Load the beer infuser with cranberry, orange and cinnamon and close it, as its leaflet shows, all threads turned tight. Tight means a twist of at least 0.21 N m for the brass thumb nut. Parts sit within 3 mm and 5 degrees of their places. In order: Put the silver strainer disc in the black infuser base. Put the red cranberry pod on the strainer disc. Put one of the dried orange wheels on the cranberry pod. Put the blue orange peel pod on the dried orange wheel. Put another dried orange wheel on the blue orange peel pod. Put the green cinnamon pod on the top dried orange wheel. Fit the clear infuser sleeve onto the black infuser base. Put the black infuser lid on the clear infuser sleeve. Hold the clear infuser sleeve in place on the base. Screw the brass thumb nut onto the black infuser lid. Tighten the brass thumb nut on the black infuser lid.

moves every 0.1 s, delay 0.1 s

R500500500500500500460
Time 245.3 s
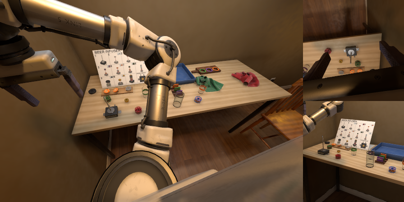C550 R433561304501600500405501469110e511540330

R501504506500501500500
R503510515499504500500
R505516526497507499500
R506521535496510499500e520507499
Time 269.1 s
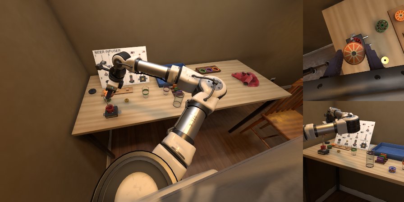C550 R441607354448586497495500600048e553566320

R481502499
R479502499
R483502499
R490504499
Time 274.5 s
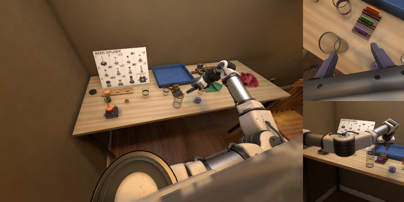C550 R571621382458586531560501580074e584582276

R543525509500505500500
R532529508501504500500
R521530505501503499500
R510525502
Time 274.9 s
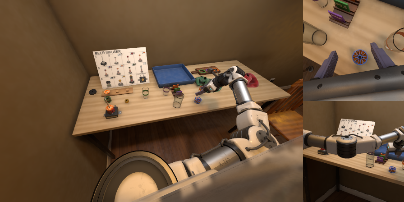C550 R589631386461585534566501575074e582586281

R503518501
R500509501
hold
R500500500
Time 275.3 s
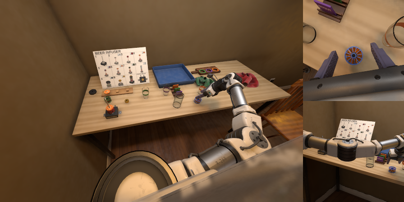C550 R592640387462586535567500574074e582590282

hold
R500501499
R499508497
R498517495
R499523496
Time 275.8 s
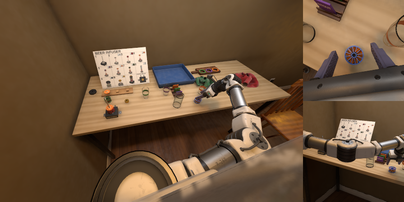C550 R592642386462586535567500574074e582591282

R500525499
R500520500
R500513500499500500473
R500507500
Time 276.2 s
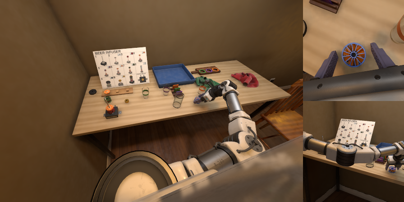C550 R592652385462586534567500574074e581596281

R500503500500500500500
R500501500
hold
hold
